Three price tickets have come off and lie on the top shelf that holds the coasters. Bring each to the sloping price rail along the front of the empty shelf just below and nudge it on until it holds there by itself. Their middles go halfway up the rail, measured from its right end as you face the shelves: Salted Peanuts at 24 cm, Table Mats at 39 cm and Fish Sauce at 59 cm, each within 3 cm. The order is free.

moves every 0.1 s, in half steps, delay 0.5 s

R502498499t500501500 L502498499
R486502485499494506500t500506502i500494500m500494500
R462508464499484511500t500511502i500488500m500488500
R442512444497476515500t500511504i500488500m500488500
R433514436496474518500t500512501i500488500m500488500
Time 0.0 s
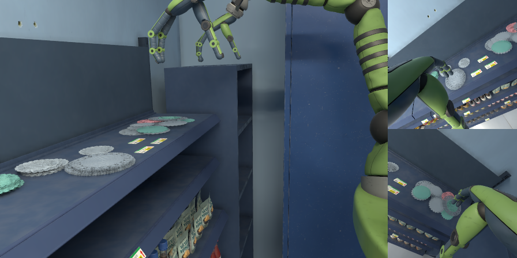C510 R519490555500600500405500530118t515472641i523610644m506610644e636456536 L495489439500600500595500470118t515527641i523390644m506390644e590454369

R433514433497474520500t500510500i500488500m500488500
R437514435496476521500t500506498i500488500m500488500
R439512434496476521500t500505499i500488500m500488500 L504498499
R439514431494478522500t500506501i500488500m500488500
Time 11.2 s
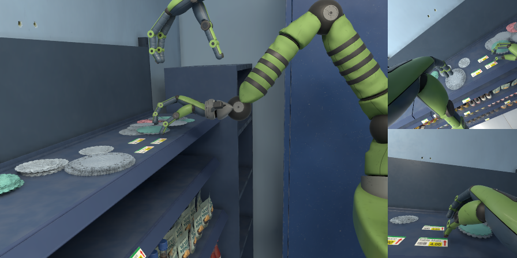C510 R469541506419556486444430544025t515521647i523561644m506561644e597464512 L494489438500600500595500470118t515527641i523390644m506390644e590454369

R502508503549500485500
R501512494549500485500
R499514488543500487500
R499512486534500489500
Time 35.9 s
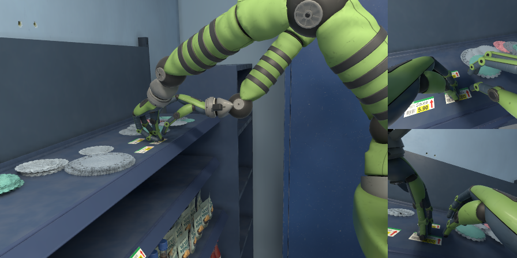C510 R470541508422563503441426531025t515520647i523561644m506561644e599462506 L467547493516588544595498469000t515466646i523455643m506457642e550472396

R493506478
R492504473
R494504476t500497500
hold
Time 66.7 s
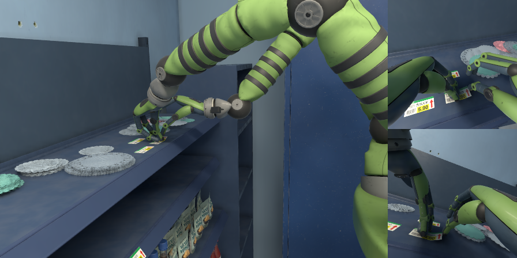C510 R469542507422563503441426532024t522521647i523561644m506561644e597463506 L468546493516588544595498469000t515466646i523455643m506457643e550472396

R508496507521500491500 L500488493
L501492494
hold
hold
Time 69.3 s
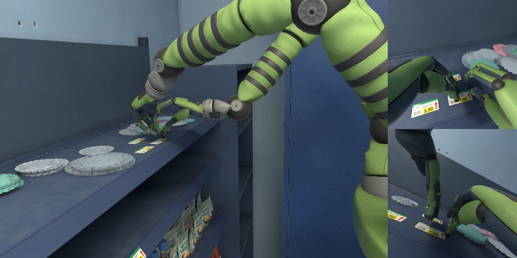C510 R469544505424564507440425528022t512524646i523561644m506561644e596464505 L467541491516588544595498469000t515466646i523455644m506457643e551471395

Rt498492499 L502498499
Rt498491499
Rt497491499
R504504499497500500500
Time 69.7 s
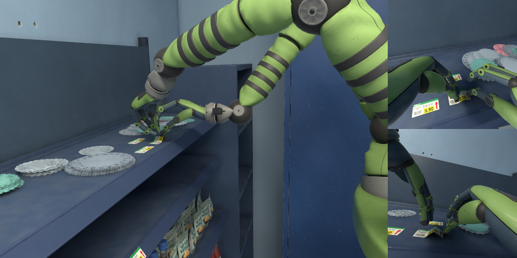C510 R469544506418557492446429545023t518523647i523561644m506561644e595465509 L467541491516588544595498469000t515466646i523455644m506457643e551471394

R505506504486500505500t497491499
R507510509475500510500t497491499
R508512514464498512500t496491499 L503498500
R509512515463498514500
R509512511470500510500
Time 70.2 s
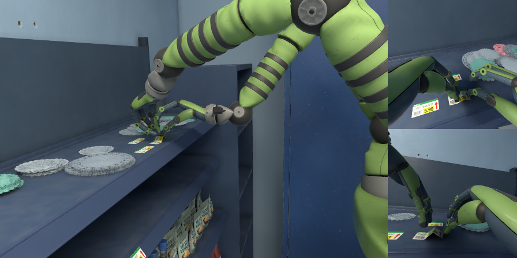C510 R469544506418556491447429547024t517522647i523561644m506561644e595465510 L467541491516588544595498469000t515466646i523455644m506457643e551471394

Rt495491498
R505508504
Rt494492498
Li500502499
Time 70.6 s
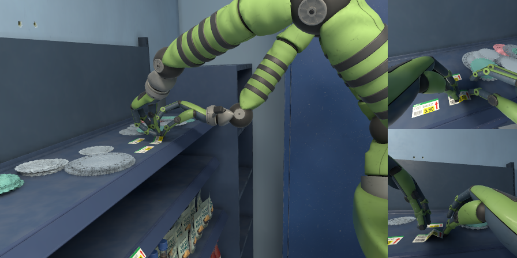C510 R469544507415550484450433555024t517521647i523561644m506561644e593466513 L467541491516588544595498469000t515466646i523455644m506457643e551471394

hold
Rt494492498 L503498500
R504502502 L505502506i499502499
R504500502 L508508514
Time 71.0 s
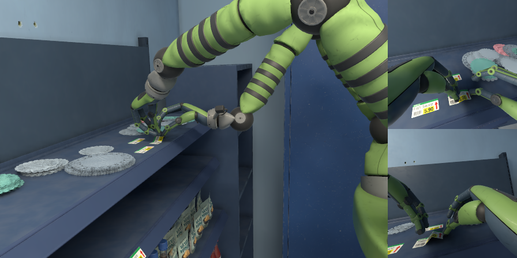C510 R470545508413545479453438562025t517521647i523561644m506561644e592467515 L467541491516588544595498469000t515466646i523455644m506457643e551471395

R504498502t494492498 L509514515
R504498502t494492498 L508516514
R504498502 L507516509
R504498502 L505516506
R504498502 L504514502
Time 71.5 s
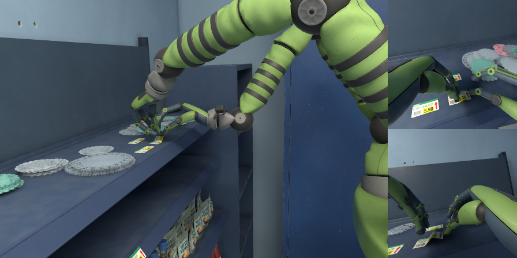C510 R470544508413545479453438562025t515521647i523561644m506561644e592467515 L467542492516588544595498469000t515466646i523455644m506457643e551471395

Rt497493499 L503512500
Rt498494499 L502510499
Rt499495499 L502508499
R503500500t500496499
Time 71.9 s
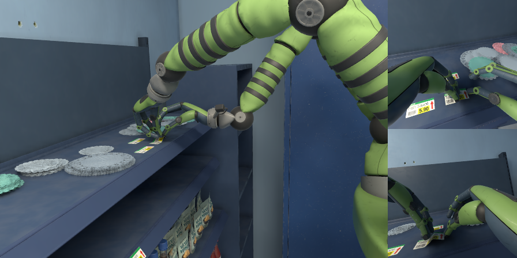C510 R470544508413545479452438562026t513520646i523561644m506561644e593467515 L468545494516588544595498469000t515466646i523455644m506457643e550471396

hold
Rt500497499
Rt501497499
L503502500
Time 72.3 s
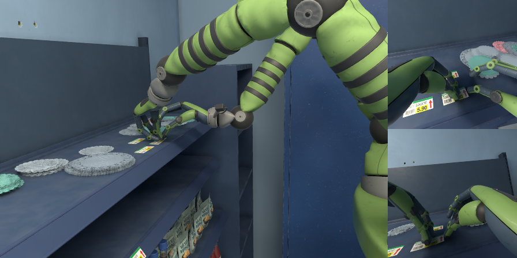C510 R470544508413545479453438562027t512519646i523561644m506561644e593467515 L468546494516588544595498469000t515466646i523455644m506457643e550472397

Rt501498499
Rt501500499
Rt501501500
R501496502504494499500 L504498499500498503500
R496494505510484497500t500499500 L504492499499498508500
R493492508521480494500 L505486496496498511500
R496490508530484490500 L502486493489498511500
R498488501539490488500 L503488490485500509500
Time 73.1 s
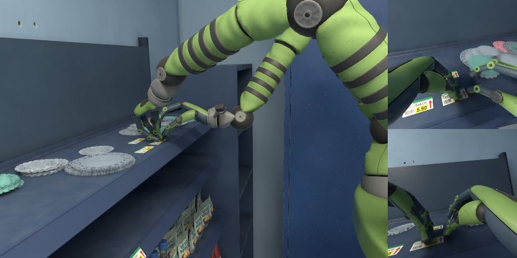C510 R470544508413545479452438562024t515521647i523561644m506561644e593467515 L468547494516588544595498469000t515466646i523455644m506457642e550472397

R501488494541496488500 L501496489486500505500
R500490490544498489500 L501502492490500503500
R499494486544500489500 L501506494
R498494484544500489500 L500510497
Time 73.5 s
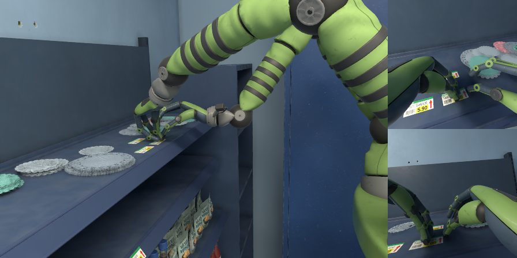C510 R469544509416548476447435555025t515521647i523561644m506561644e594466517 L468546494513589543595501470000t515466646i523455644m506457643e552470398

R499496483544500489500 L502510499
R499498483541500488500
R498498484541500488500
R499500488533502490500 L504504499
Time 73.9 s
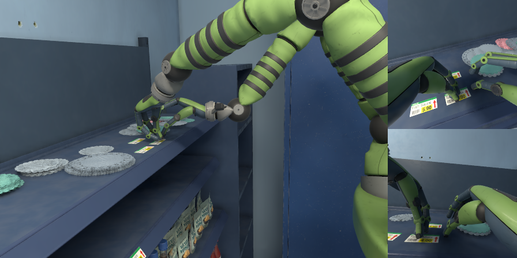C510 R469543509420558485441428538025t515521647i523561644m506561644e597464514 L468546492510592537595502470000t515466646i523455644m506457643e554469400

hold
R502500496510500497500
hold
hold
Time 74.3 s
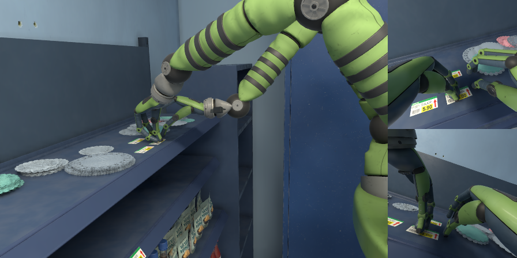C510 R468543507424565500437425521025t515521647i523561644m506561644e598463508 L467547492510593536595502470000t515466646i523455644m506457643e554469400

hold
R501502492509500498500 Lt500492499i498505498m500501500
R499506486513500497500 Lt501480498i497512495m500505498
R497506480513500497500e490506465 Lt502468494i495517491m500508496
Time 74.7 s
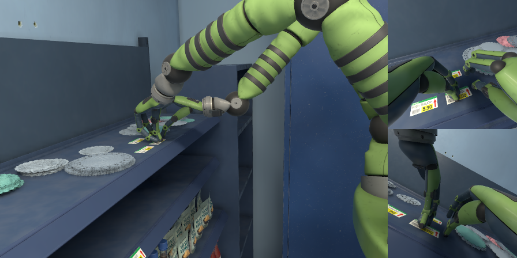C510 R468543506426567508434426512025t515521647i523561644m506561644e598463505 L467547492510593536595502470000t515466646i523455644m506457643e554469400

R496506475e490506465 Li495517491
R494506472t501499500e491508469 Lt503470494
R494504472t501498500e492508476 L503504500t503474495i495514492m499508496
R496504478t501497500e492506483 Lt502478496i496512493m499507497
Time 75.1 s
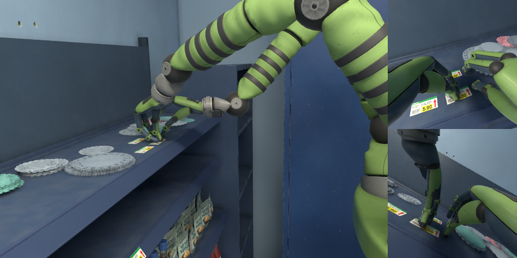C510 R468544506426567510434426509024t515521647i523561644m506561644e598463504 L467547492510593536595502470000t515464646i523456644m506457643e554469400

R497502482500500500500t503496500e494504489 Lt501482497i498510495m499505498
Rt505496500 Lt501490498i500506497m499502499
R500504490497500500500t507496500 Lt500499499i500501499m500500501
R502504496484500505500t508496500 Lt499502499i500499500m500499501
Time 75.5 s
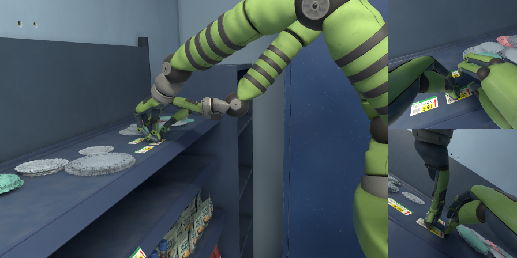C510 R467544503427567512433426507022t512523646i523561644m506561644e597464499 L467547492510593536595502470000t514462646i523457644m506456643e554469400

R503504500469500509500t509496500 Li501499500
R505504506456500511500t510495500 Lm500498502
R505504506454498513500t510495500 L502504499i500501500
R503502500463498511500t511495500 Lm499498502
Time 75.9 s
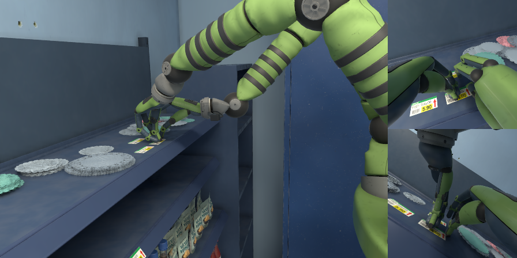C510 R467544502427567513433426507023t510522646i523561644m506561644e597464499 L467547492510593536595502470000t514462645i524456644m505456642e554469400

R501498494
R499496488t511494500 Lt499502499
R496492485
R498492484 Lt500502499i499502499
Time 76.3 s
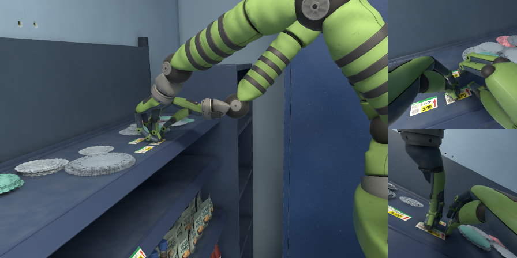C510 R467544504424565502437425520023t512523646i523561644m506561644e596464504 L467547492510593536595502470000t514463645i525454644m505456643e554469400

R498490484t511496500
R499492483
Rt512498500
hold
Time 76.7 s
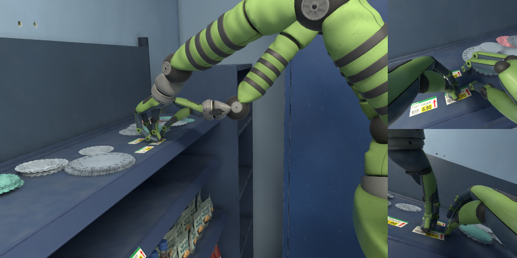C510 R467543505422563496439426526025t513521646i523561644m506561644e596464507 L467547492510593536595502470000t514463645i525454644m504456642e554469400

Rt512499500
hold
Rt511499500
Rt511499500 Li499502499
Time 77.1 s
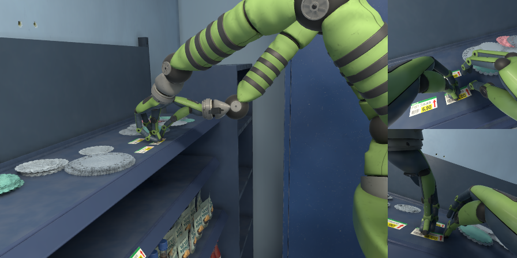C510 R467543505422563496439425526027t514519646i523561644m506561644e596464508 L467547492510593536595502470000t515463645i525455644m504456642e554469400

hold
hold
Rt511499500
hold
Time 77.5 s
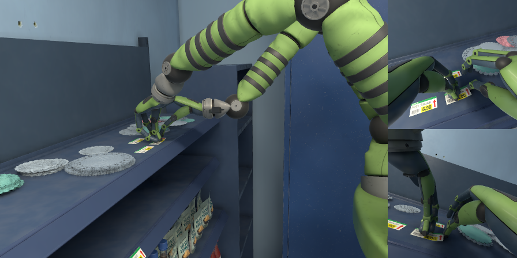C510 R467542505422563496439425526026t514520647i523561644m506561644e597464508 L467547492510593536595502470000t515463645i525455644m504456643e554469400

hold
hold
R498498481t512499500
hold
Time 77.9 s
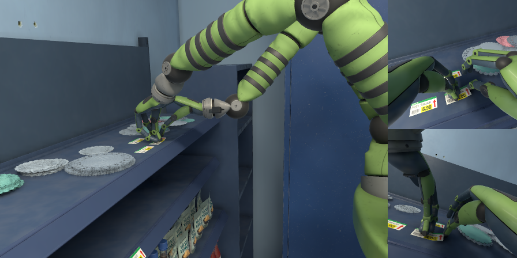C510 R467542505422563496439425526025t515521647i523561644m506561644e597464508 L467547492510593536595502470000t515463645i524455644m504456643e554469400

hold
hold
R498500481t510498500
Lt499502499
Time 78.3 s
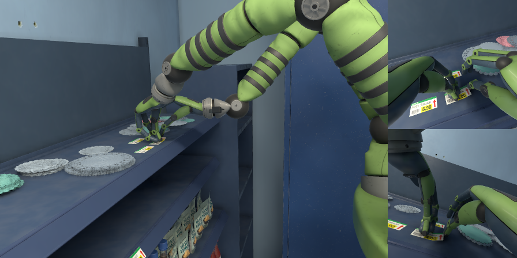C510 R467542505422563496439426526025t515521647i523561644m506561644e597464508 L467547492510593536595502470000t515463645i524455644m504456643e554469400

hold
Rt509497500
Rt509496500
hold
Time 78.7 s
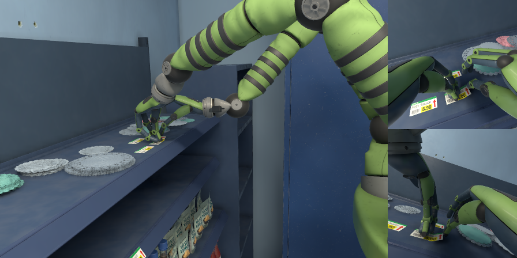C510 R468542505422563496439426526023t516522647i523561644m506561644e597464508 L468547492510593536595502470000t515463645i524455644m504456643e554469400

Rt509495500
Rt508495500
hold
Rt508495500
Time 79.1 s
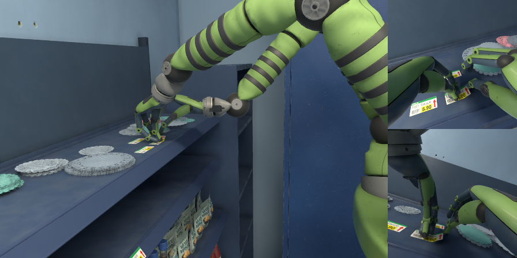C510 R468541505422563496439426526023t516523647i523561644m506561644e597463508 L467547492510593536595502470000t514463645i524455644m504456643e554469400

Rt508494500
hold
Rt507494500
hold
Rt507494500
hold
R500506487t507494500
R501508492
R502510493 L502502496t500502499
R504510495 L502500496
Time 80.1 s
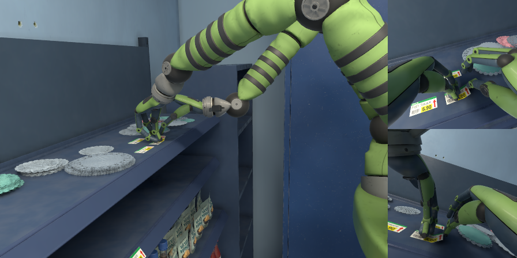C510 R467541505422563496439425526024t516522647i523561644m506561644e597463508 L467547492510593536595502470000t514463645i524455644m504456643e554469400

R504506502t498501500
R505504504t494504500 L503500498
R505502506504500499500t493504500
R503500508510500497500t496503500
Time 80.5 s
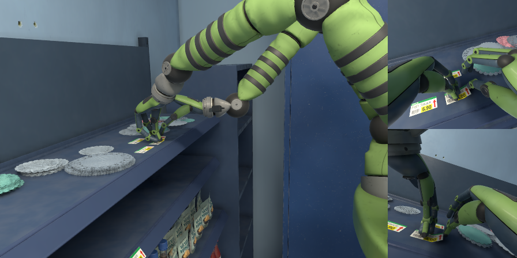C510 R467542504422563495438426526028t521518647i523561644m506561644e597464508 L467547492510593536595502470000t514463645i524455644m504456643e554469400

R505498506522500493500
R502498503531500491500
R503498500527500492500 L503500500
Lt499503499
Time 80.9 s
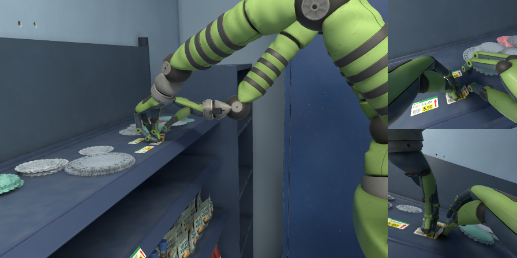C510 R468543504422563495439426526026t517519647i523561644m506561644e596464508 L467546491510593536595502470000t515463645i524455644m504456643e554469400

R503498500
hold
hold
hold
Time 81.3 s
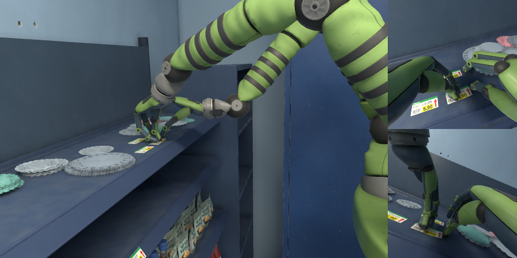C510 R468543505425566504436425517025t515521647i523561644m506561644e597463506 L467546491510593536595502470000t515463645i524455644m504456643e554469400

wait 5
R502502496506500498500
R501506494510500497500
R499506488510500497500
R498506484
R495504481 Lm501499501
R497504480t501497500 Lt500503499
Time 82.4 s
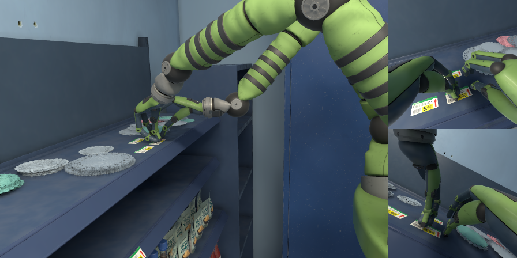C510 R468543506425566506435425514024t515521647i523561644m506561644e598463505 L467546491510593536595502470000t514463645i524455644m504456643e554469400

R498502484t501496499
R500502490498500501500t501495499 Li499501500
R502504496484500505500t503494500
R505504504469500509500t504494500 L503500500
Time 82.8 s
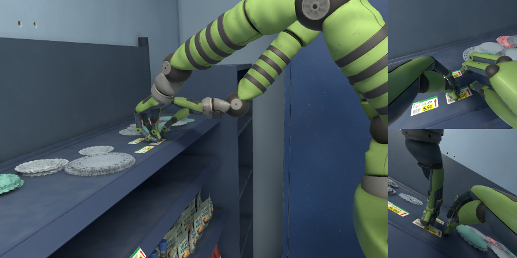C510 R468544504426567509434426511022t514524647i523561644m506561644e597463503 L467546491510593536595502470000t514463645i524455644m504455643e554469400

R506506511456500511500t505493500 Li500502499
R507506512450500513500t505493500
R507508512448500515500t505492500
R506508511448498515500t505492500
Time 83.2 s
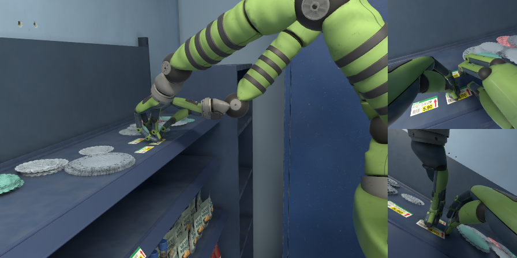C510 R467544503426567509434426511021t512524646i523561644m506561644e597464502 L467546492510593536595502470000t515463645i524454644m505455643e554469400

R504508505460498511500t506491499
Rt506490499
hold
Rt500491499
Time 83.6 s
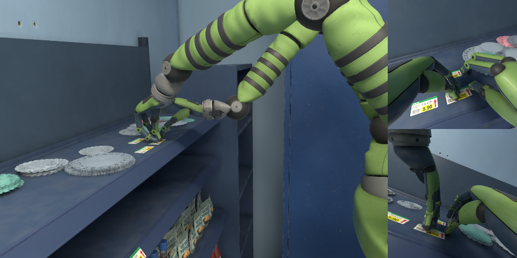C510 R468544505422563496439426527022t513524647i523561644m506561644e596464509 L467546492510593536595502470000t515463645i525454644m505455643e554469400

Rt499491499
hold
Rt498491499
Rt498491499
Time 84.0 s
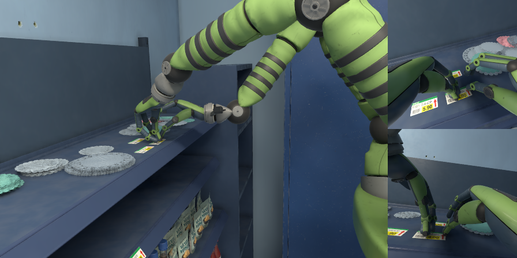C510 R468544506419557484442429541024t518522647i523561644m506561644e594466514 L467546492510593536595502470000t515463645i525454644m505455643e554469400

Rt497491499
hold
hold
Rt497491499
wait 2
Li499502499
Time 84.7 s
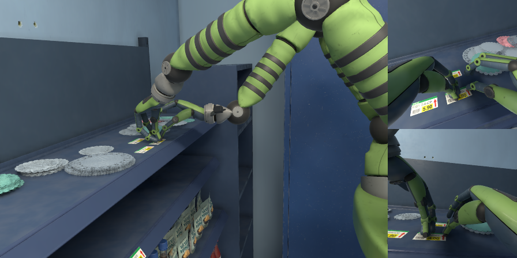C510 R468544505419556483443430542024t516522647i523561644m506561644e594466514 L467546492510593536595502470000t515463645i525454644m505455643e554469400

hold
Rt497490498
R503502498506500498500
R502492496518500494500 L502502499
R503486498531500491500 L502504499
R504484502537500489500
R505488506543500490500e516488468 L502506499
R504494505544500489500t498495499e510490464
R503500500544500489500t500501500 Lm499499501
R501504492544500489500t501504500
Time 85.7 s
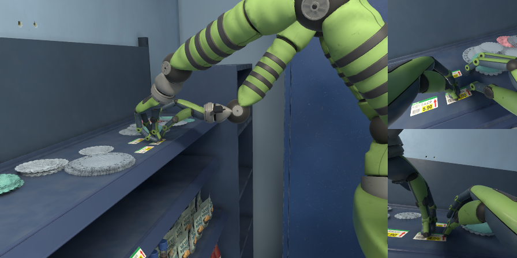C510 R468543505420559486441428537026t515519647i523561644m506561644e596465512 L467547492510593536595502470000t515463645i524454644m505456643e554469400

R499508488540500489500t502505500
R499506488 L503506498
Rt501502500
hold
